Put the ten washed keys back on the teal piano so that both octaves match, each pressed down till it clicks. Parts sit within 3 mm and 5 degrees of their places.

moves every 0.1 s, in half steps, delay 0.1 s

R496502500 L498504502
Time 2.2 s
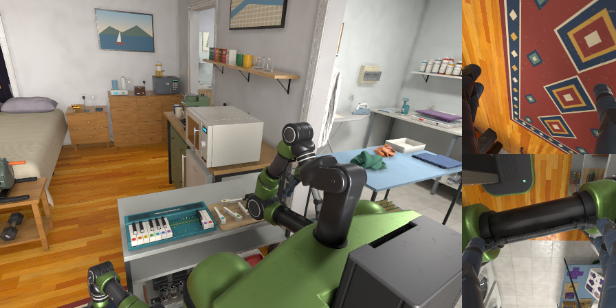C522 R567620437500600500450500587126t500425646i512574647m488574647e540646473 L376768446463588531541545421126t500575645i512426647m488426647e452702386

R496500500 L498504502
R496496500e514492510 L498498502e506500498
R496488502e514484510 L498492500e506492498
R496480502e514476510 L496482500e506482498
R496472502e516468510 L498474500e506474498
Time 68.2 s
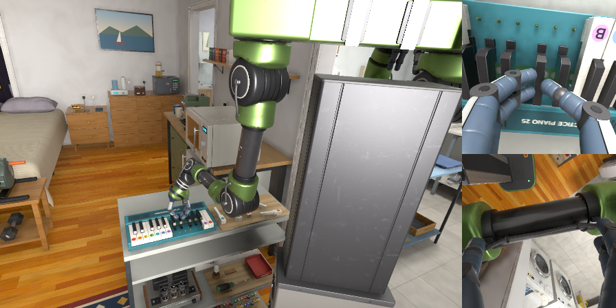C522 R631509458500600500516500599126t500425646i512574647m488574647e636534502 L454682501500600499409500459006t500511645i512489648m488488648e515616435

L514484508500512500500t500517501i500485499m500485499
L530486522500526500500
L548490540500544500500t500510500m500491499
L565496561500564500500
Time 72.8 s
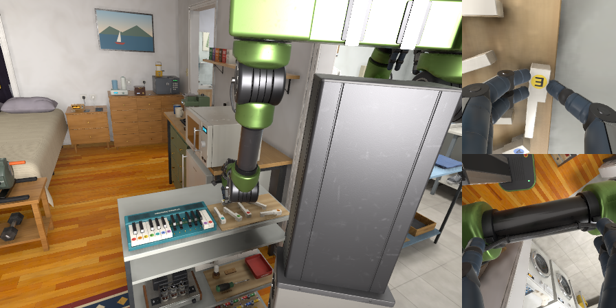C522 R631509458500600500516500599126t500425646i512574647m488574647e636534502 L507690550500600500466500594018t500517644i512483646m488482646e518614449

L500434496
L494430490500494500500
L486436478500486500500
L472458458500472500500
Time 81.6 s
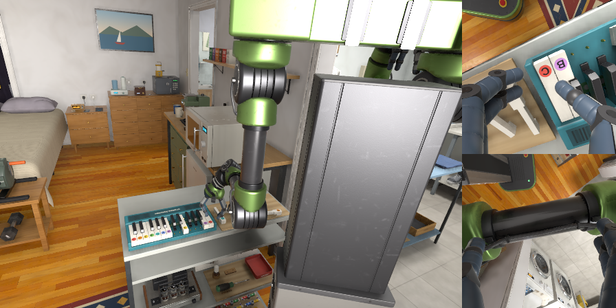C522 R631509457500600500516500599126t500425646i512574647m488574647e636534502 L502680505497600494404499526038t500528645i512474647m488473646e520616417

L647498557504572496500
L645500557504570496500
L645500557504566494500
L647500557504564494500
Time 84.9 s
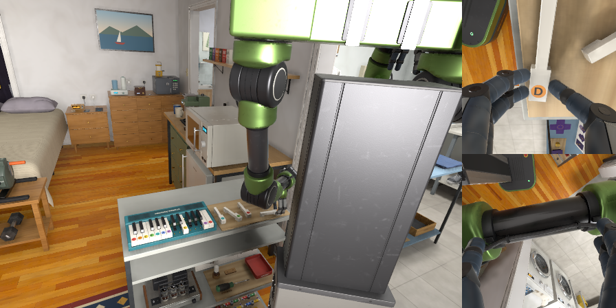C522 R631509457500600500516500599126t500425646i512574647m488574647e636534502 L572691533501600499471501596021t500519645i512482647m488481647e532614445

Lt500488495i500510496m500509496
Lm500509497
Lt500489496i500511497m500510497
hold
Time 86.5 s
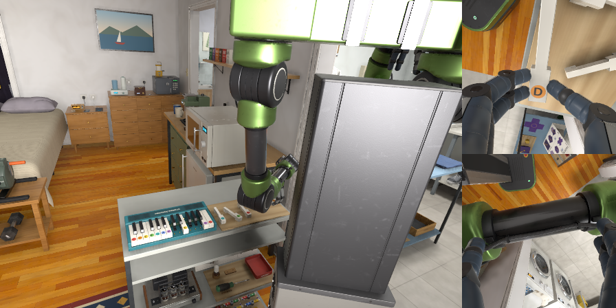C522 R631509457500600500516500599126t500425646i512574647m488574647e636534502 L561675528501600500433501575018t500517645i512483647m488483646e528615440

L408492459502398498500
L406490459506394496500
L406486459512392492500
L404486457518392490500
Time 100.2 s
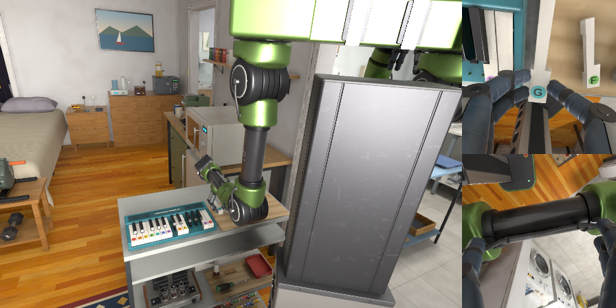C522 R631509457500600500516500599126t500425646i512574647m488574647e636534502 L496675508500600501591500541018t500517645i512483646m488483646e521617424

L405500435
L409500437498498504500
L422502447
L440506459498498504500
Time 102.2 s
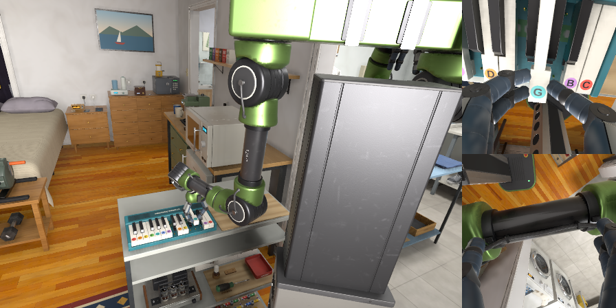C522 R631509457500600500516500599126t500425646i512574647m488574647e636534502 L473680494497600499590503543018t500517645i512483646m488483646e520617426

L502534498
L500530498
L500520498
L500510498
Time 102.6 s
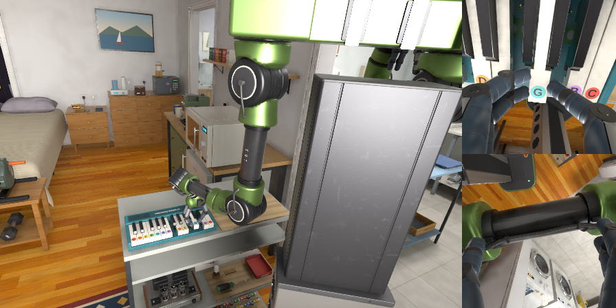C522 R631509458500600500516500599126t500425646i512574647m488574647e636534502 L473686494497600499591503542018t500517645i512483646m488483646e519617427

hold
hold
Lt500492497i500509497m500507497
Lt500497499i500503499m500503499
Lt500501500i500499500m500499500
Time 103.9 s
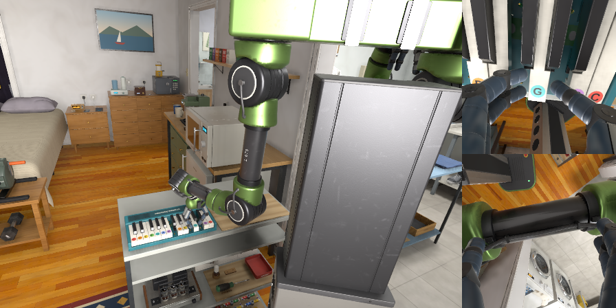C522 R631509457500600500516500599126t500425646i512574647m488574647e636534502 L473686494498600498591502542028t500523645i512478647m488478646e519617427

L498476502490502490500
L498480502490502490500t500496500m500504500
Lt500495500i500505500m500505500
L500498500t500494500i500505500
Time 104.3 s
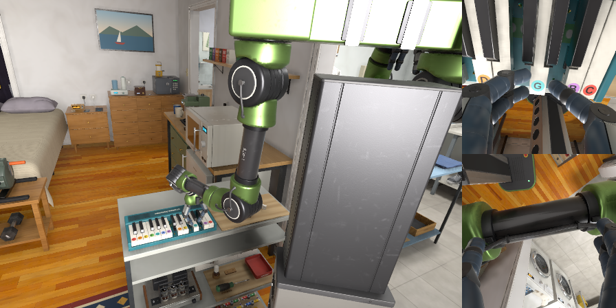C522 R631509458500600500516500599126t500425646i512574647m488574647e636534502 L473683494503600493591500542019t500519645i512483647m488482646e516617430

Li500505500m500505500
Lt500495500i500505500m500505500
Lt500496500m500505500
Lt500497499i500502499m500501499
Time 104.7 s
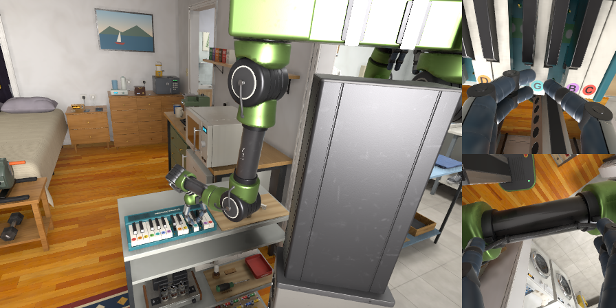C522 R631509457500600500516500599126t500425646i512574647m488574647e636534502 L473684494503600493591500542006t500512646i512489647m488489646e516617431

L500500498t500493497i500505498m500504498
Lt500499500i500501500m500501500
L500502498498500500500t500501501
L500504498498502500500
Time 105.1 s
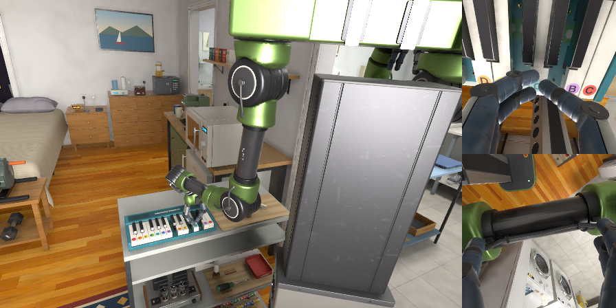C522 R631509458500600500516500599126t500425646i512574647m488574647e636534502 L472684495503600493591500542002t500509645i512491646m488490646e515617431

L500510498
L500516498
L502520496
L502526496500500498500i500498501
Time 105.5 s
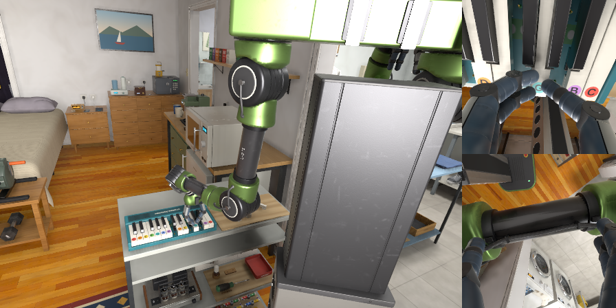C522 R631509457500600500516500599126t500425646i512574647m488574647e636534502 L472685494502600492591501541005t500512646i512492645m488490646e515616431

L504526498
L504526498i500497503
Lt500498499i500496502
Lt500495498i500499501m500503499
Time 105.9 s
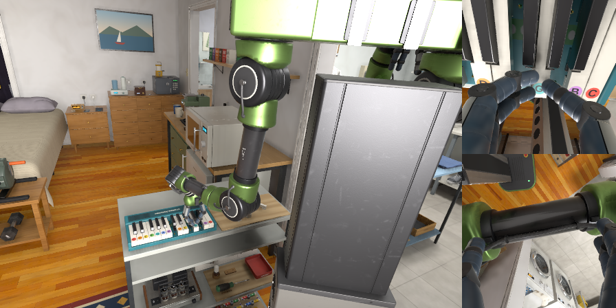C522 R632509457500600500516500599126t500425646i512574647m488574647e636535502 L472685494503600493591501541005t500512645i512491644m488489646e515616432

Lt500492496i500502500m500505498
Lt500488495i500505499m500508497
L502522498t500487494i500506499m500509497
L500508496t500488495
L500494496
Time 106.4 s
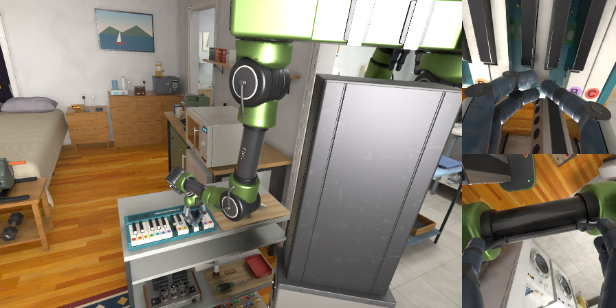C522 R632509457500600500516500599126t500425646i512574647m488574647e636535502 L473685495503600493591500541000t500510644i512490643m488496643e515616431

L500486496i500507500m500501500
L500480498
L506470500500498500500t500497498i500496501m500494502
L520470504500496500500t500514502i500486503m500485503
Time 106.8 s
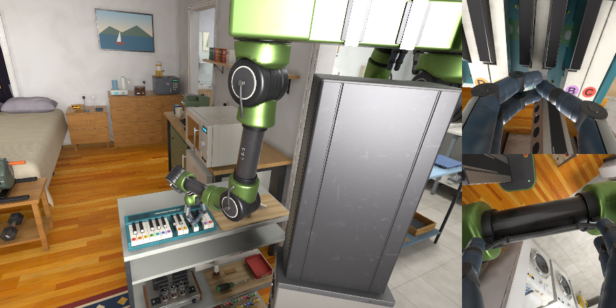C522 R631509458500600500516500599126t500425646i512574647m488574647e636534502 L473683495504600492591500541000t500504642i512495644m488496643e515617431

L544476516502494502500t500522503i500480503m500480503
L566486529504490502500t500521503i500482502m500481502
L590494543504486502500
L606498549506482502500
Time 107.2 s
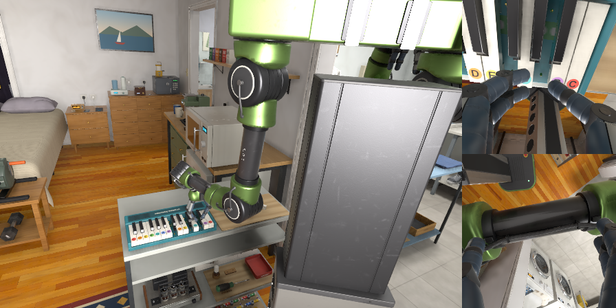C522 R631509457500600500516500599126t500425646i512574647m488574647e636534502 L480680498503600493589500545031t500525645i512477646m488477647e519617427

L614498553506480502500
L618498555506480502500
L619498555506480502500
L618498555508478502500
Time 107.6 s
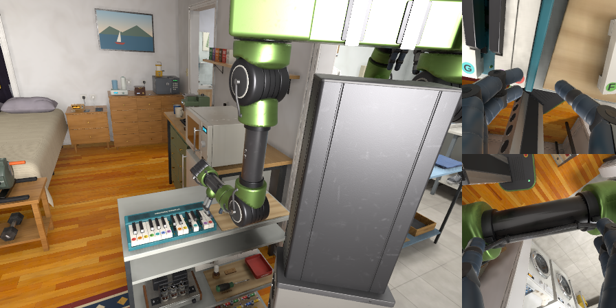C522 R631509458500600500516500599126t500425646i512574647m488574647e636534502 L500680508501600496584501555037t500528646i512473646m488473647e522617422

L606504549508478502500
L592510541506480500500
L566518531504486500500
L544524520504490500500
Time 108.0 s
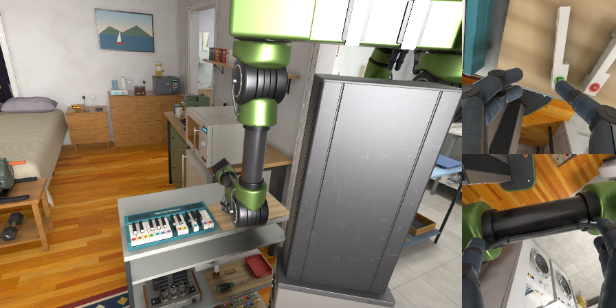C522 R631509457500600500516500599126t500425646i512574647m488574647e636534502 L518681516500600499576501565038t500528646i512473646m488473647e521617421

L524522510
L510516502
L502510498
hold
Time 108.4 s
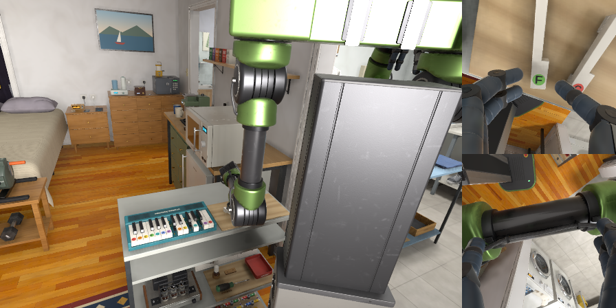C522 R631509458500600500516500599126t500425646i512574647m488574647e636534502 L522684518500600500574500567038t500528646i512473646m488473647e520617421

hold
hold
L500506498
L498514500
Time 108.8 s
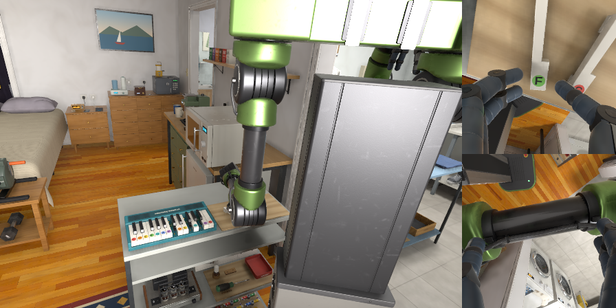C522 R631509457500600500516500599126t500425646i512574647m488574647e636534502 L522685518500600500574500567038t500528646i512473646m488473647e520617421

L498522500
L498526500t500496500i500504500m500504500
L500522500t500497500i500502500m500502500
L500518498t500493498i500505499m500505499
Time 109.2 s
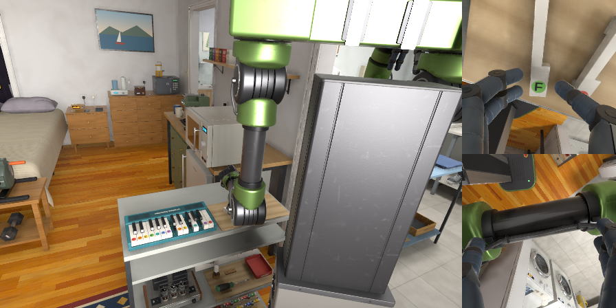C522 R631509457500600500516500599126t500425646i512574647m488574647e636534502 L521689518500600500574500567033t500525646i512475646m488475647e520617422

Lt500499500i500501500m500501500
Lt500495498i500504499m500505499
Lt500501501i500501501m500501501
Lt500498500i500502500m500502500
Lt500500501m500502500
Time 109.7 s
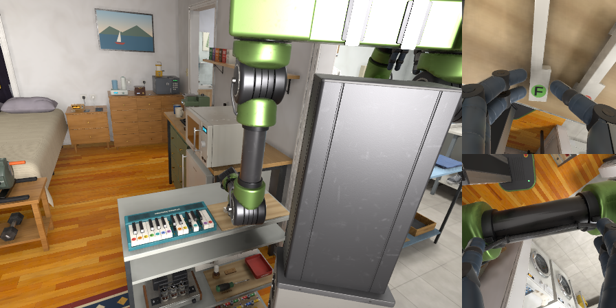C522 R631509457500600500516500599126t500425646i512574647m488574647e636534502 L521691518500600500574500567026t500521645i512479646m488479646e520617423

Lt500496501i500504500m500505500
Li500504500
Lt500496500i500504500m500504500
Lt500498499i500501500m500501500
Lt500493497i500504499m500505498
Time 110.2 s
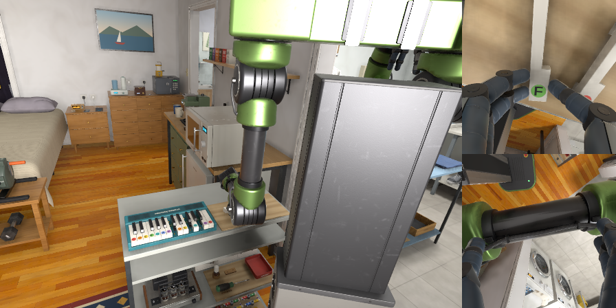C522 R631509457500600500516500599126t500425646i512574647m488574647e636534502 L521691518500600500574500567021t500519646i512482646m488482647e520617423

Lt500489495i500507497m500508496
Lt500488495i500509497m500510496
Li500509497m500510497
hold
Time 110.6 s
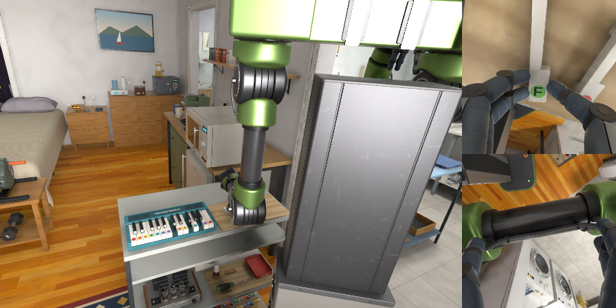C522 R631509457500600500516500599126t500425646i512574647m488574647e636534502 L521691518500600500574500567018t500517644i512482646m488482646e520617423

hold
L500488498
L500472498
L500450498
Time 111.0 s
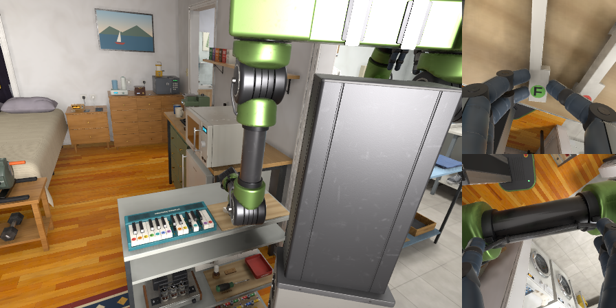C522 R631509457500600500516500599126t500425646i512574647m488574647e636534502 L521690518500600500574500567018t500517644i512482646m488483646e520617422

L498434498
L490430492500502500500
L476436484500504500500
L450456472498510500500
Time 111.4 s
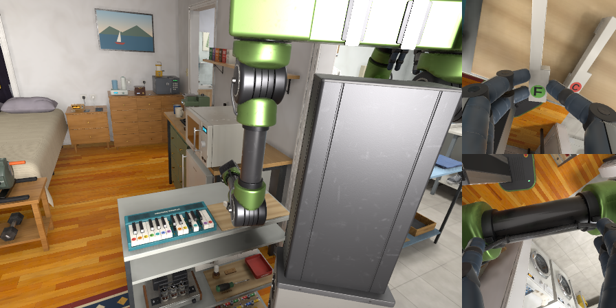C522 R631509457500600500516500599126t500425646i512574647m488574647e636534502 L521679518500600500575500567018t500517644i512482646m488483646e521616420

L424476459498516502500
L395492443498522502500
L375498433498524504500
L361500425498526504500
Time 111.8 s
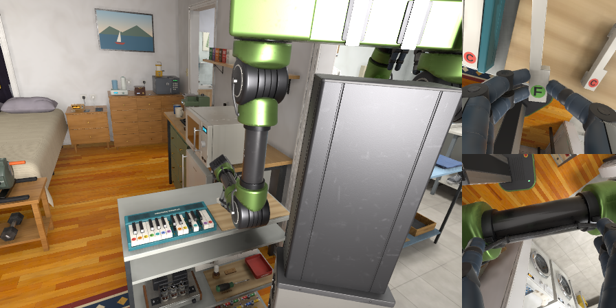C522 R631509457500600500516500599126t500425646i512574647m488574647e636534502 L507675511500600500581500559018t500517644i512482646m488483646e523616419

L359500423496524504500
L363500425496522504500
L371500431496520504500
L393502441498518504500
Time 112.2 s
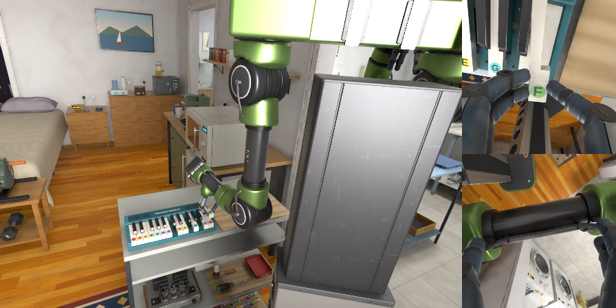C522 R631509457500600500516500599126t500425646i512574647m488574647e636534502 L482675499498600499588502547018t500517644i512482646m488483646e522617424

L416504455498514504500
L448510470
L470514484498506502500
L488514492t500490497i500510497m500511496
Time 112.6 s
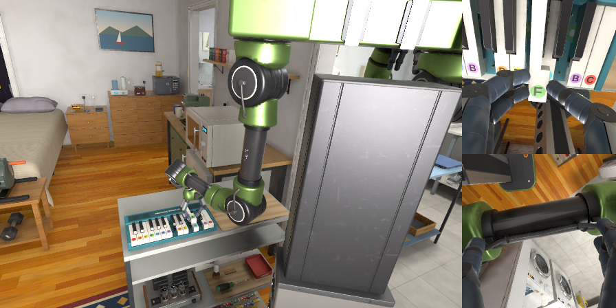C522 R631509458500600500516500599126t500425646i512574647m488574647e636534502 L468677491497600499592504540018t500517644i512482646m488483646e519617427

L496510496
L500506498
hold
L502500498500500502500
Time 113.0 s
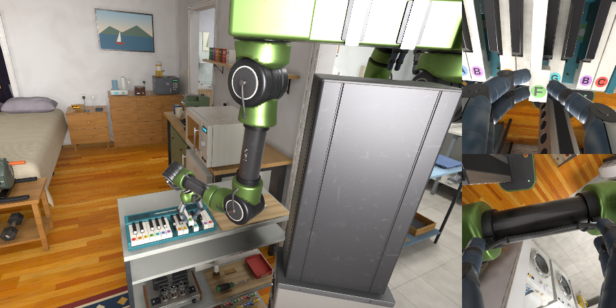C522 R631509458500600500516500599126t500425646i512574647m488574647e636534502 L468678491496600498592504539018t500518645i512483646m488483646e518617428

hold
hold
hold
L500500498
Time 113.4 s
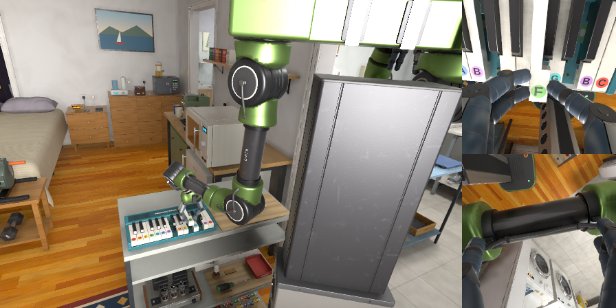C522 R631509457500600500516500599126t500425646i512574647m488574647e636534502 L468678491496600498592505539018t500518645i512483646m488483646e518617428

L498502500502498498500
L498508500
L498512498
L500514498502500500500
L502514498
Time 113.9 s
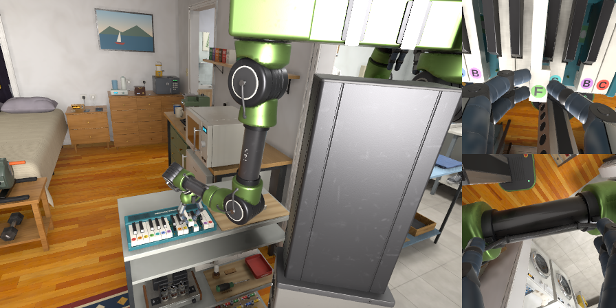C522 R631509458500600500516500599126t500425646i512574647m488574647e636534502 L467680491497600499592503540018t500518645i512483646m488483646e518617428

L502514498
L502512498
hold
L500502498
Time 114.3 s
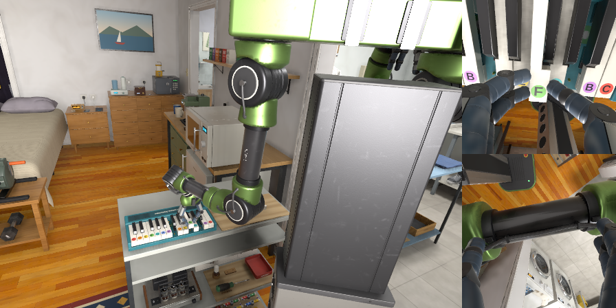C522 R631509457500600500516500599126t500425646i512574647m488574647e636534502 L468683491496600500592503540018t500518645i512483646m488483646e518617428

hold
hold
L500504498
L500508498
L500508498
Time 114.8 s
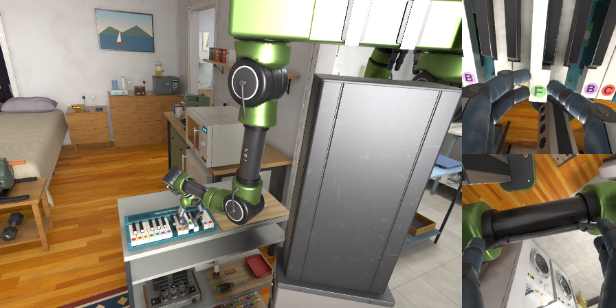C522 R631509457500600500516500599126t500425646i512574647m488574647e636534502 L467684491497600500592503540018t500518645i512483646m488483646e518617428

L500506498t500492498i500507498m500507498
Lt500497499i500502499m500503499
Lt500501500i500499500m500499500
Lt500502500i500498500m500498500
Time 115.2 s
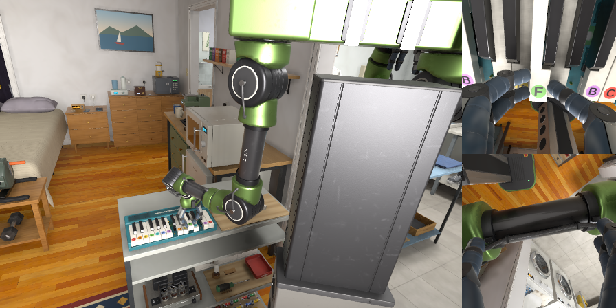C522 R631509458500600500516500599126t500425646i512574647m488574647e636534502 L467685491496600500592503540020t500519645i512482646m488482646e518617428

Lt500503500i500497500m500497500
hold
Lm500498500
hold
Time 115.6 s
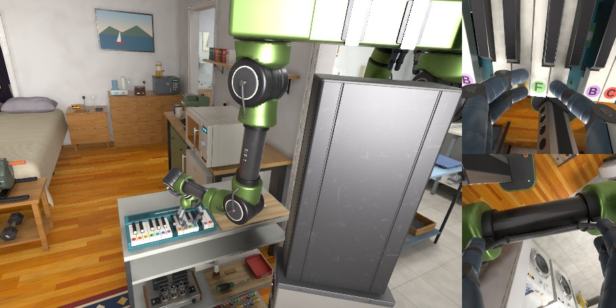C522 R631509457500600500516500599126t500425646i512574647m488574647e636534502 L467684491496600500592503540025t500521645i512479646m488480646e518617428

hold
L500494500496500496500
L498492502492498492500t500497500i500503500m500504500
L496488504490498490500t500496500i500504500
L498490502488498490500t500496500m500504500
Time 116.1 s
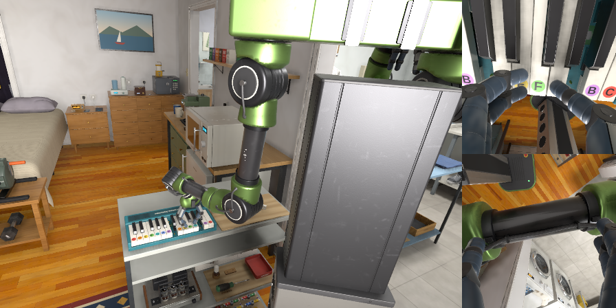C522 R631509457500600500516500599126t500425646i512574647m488574647e636534502 L467684492499600497591502540023t500520645i512480646m488481646e516617430

L498494502t500496500i500504500m500504500
L500502500t500496500i500504500m500504500
L502502498500500498500t500496500i500504500m500504500
Lt500496500i500504500m500505500
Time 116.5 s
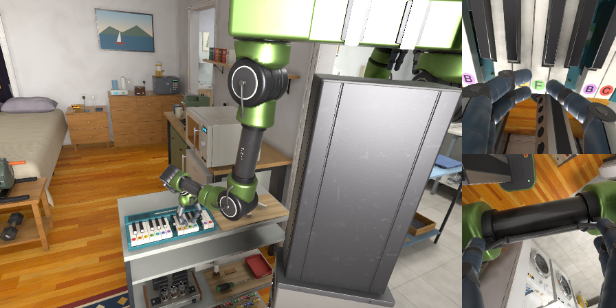C522 R631509458500600500516500599126t500425646i512574647m488574647e636534502 L467683492503600492591501541014t500515645i512485646m488485646e513616432

Lt500496500i500504500m500504500
Lt500499500i500501500m500501500
Lt500495498i500504499m500504499
Lt500499500i500501500m500501500
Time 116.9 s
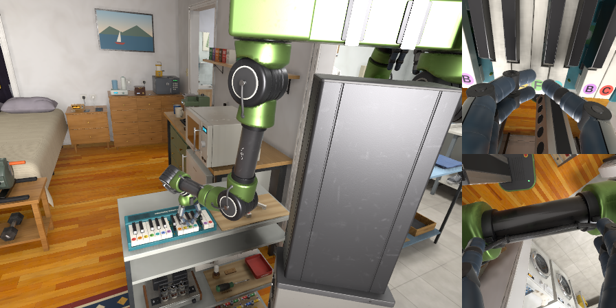C522 R631509458500600500516500599126t500425646i512574647m488574647e636534502 L467683492503600493591500541003t500510644i512490646m488490646e513616432

L500502500t500495498i500504499m500504499
L500506500t500492496i500506497m500507497
L500510500t500501500i500500501m500501500
L500516498t500504502m500497501
L500518498m500496502
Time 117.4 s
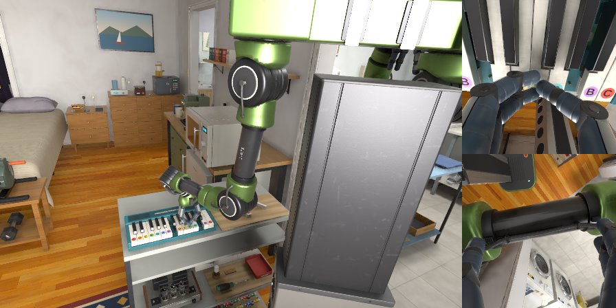C522 R631509457500600500516500599126t500425646i512574647m488574647e636534502 L467685492503600493591500541000t500509644i512494644m488492646e513616432

L502524498t500503502
L502526498i500495503
Lt500503502i500494503
Lt500504503i500494504
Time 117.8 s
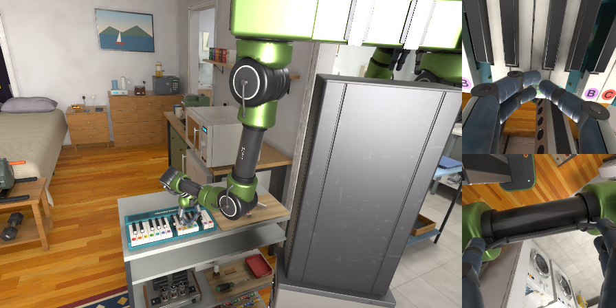C522 R632509457500600500516500599126t500425646i512574647m488574647e636535502 L467685492503600494591500541000t500508644i512493645m488490646e513616433

Lt500505503i500493504m500499501
Lt500502501i500497502m500501500
Lt500498500i500500501m500504499
L500522496
L500510498t500498500i500501501
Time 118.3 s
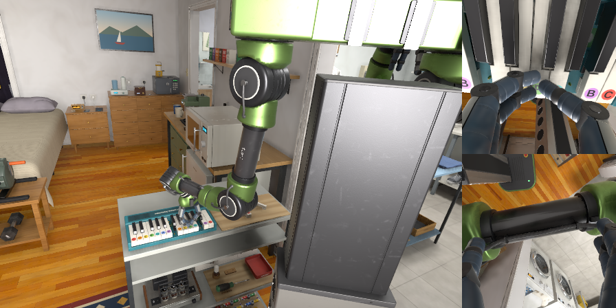C522 R632509457500600500516500599126t500425646i512574647m488574647e636535502 L467685492503600494591500541000t500508644i512493644m488491646e513616433

L500496496
L500488496
L502482498i500500501
L510474504t500505501i500495501m500495501
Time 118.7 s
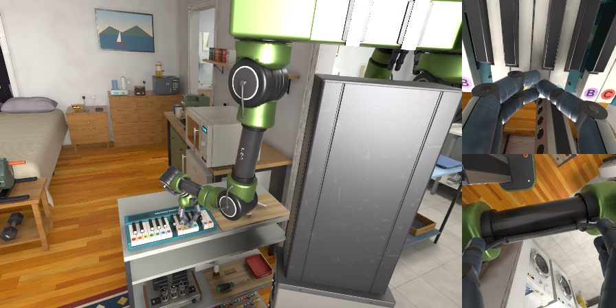C522 R631509458500600500516500599126t500425646i512574647m488574647e636534502 L467684492503600493591500541000t500506644i512494645m488494645e513616432

L522470512500498500500t500515501i500486501m500486501
L542476528500496500500t500520502i500481501m500481501
L560484547502494500500t500517501i500484501m500484501
L579494567502492502500i500490500
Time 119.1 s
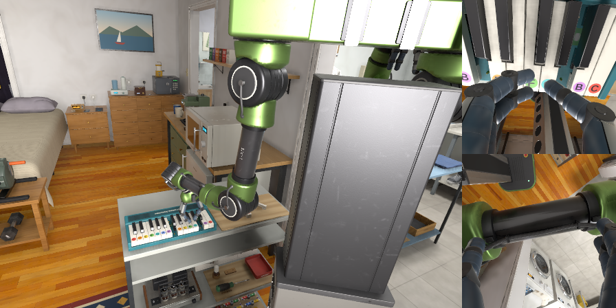C522 R631509457500600500516500599126t500425646i512574647m488574647e636534502 L471680496503600493591500542025t500522645i512480647m488480646e515616432

L595498581504488502500t500504500m500495500
L605500589504486502500
L609498591504484500500
L609498591504482500500
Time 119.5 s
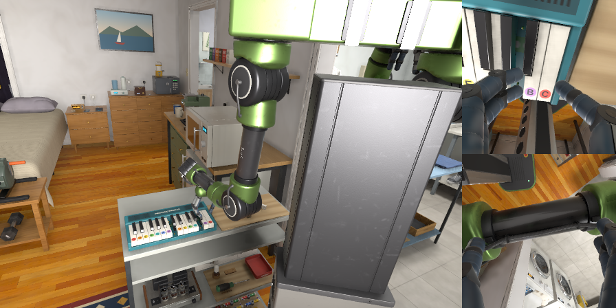C522 R631509458500600500516500599126t500425646i512574647m488574647e636534502 L487680510502600494588501548038t500528646i512473647m488473647e517617432

L611498591506480500500
L611498591506478500500
L611498593506476502500
L609498595506472502500
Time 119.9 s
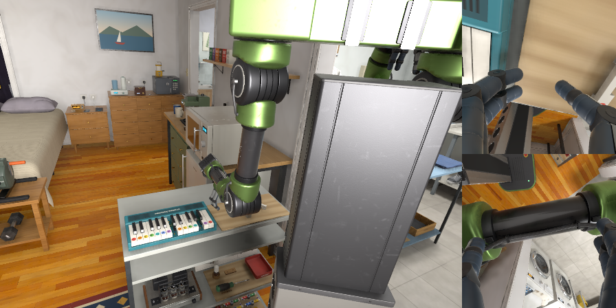C522 R631509457500600500516500599126t500425646i512574647m488574647e636534502 L506680525502600496581501558038t500528646i512473647m488473647e517616436

L611498593506470502500
L609498593506468500500
L607498589504468500500
L597502581504470502500
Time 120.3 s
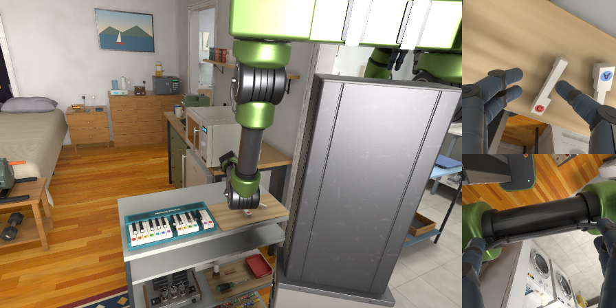C522 R631509458500600500516500599126t500425646i512574647m488574647e636534502 L528680544501600498568501573038t500528646i512473647m488473647e519615445

L583506571504472502500
L562516551504480502500
L540522534504486500500
L520522516502492500500
